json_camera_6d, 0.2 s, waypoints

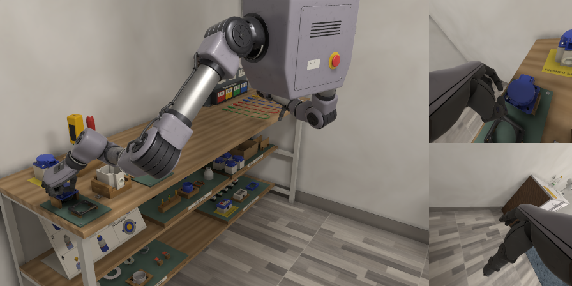R 365 -116 1784, -1 90 43, 99 -5 13, 96, tips 15 -12 123, 26 105 124, 5 106 125, -16 106 122, -40 102 103. L -483 156 1192, -10 79 60, 95 -10 29, 3, tips 16 -33 108, 22 -60 110, 5 -43 74, -11 -40 66, -27 -38 59. Base. Camera 1455, 1 -92 -39
{"right": {"position": [0.365, -0.116, 1.784], "rotation": [-0.136, -0.429, 0.893, 0.991, -0.048, 0.128], "gripper": 0.096, "thumb": [0.015, -0.012, 0.123], "index": [0.026, 0.105, 0.124], "middle": [0.005, 0.106, 0.125], "ring": [-0.016, 0.106, 0.122], "little": [-0.040, 0.102, 0.103]}, "left": {"position": [-0.483, 0.156, 1.192], "rotation": [-0.289, -0.601, 0.745, 0.951, -0.096, 0.292], "gripper": 0.003, "thumb": [0.016, -0.033, 0.108], "index": [0.022, -0.060, 0.110], "middle": [0.005, -0.043, 0.074], "ring": [-0.011, -0.040, 0.066], "little": [-0.027, -0.038, 0.059]}, "base": [0.000, 0.000, 0.000]}

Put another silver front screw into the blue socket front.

{"right": {"position": [0.365, -0.116, 1.784], "rotation": [-0.136, -0.430, 0.893, 0.991, -0.048, 0.128], "gripper": 0.096, "thumb": [0.015, -0.012, 0.123], "index": [0.026, 0.105, 0.124], "middle": [0.005, 0.106, 0.125], "ring": [-0.016, 0.106, 0.122], "little": [-0.040, 0.102, 0.103]}, "left": {"position": [-0.461, 0.118, 1.205], "rotation": [-0.165, -0.564, 0.809, 0.986, -0.073, 0.150], "gripper": 0.003, "thumb": [0.016, -0.033, 0.108], "index": [0.022, -0.060, 0.110], "middle": [0.005, -0.044, 0.074], "ring": [-0.011, -0.040, 0.066], "little": [-0.027, -0.037, 0.059]}, "base": [0.000, 0.000, 0.000]}
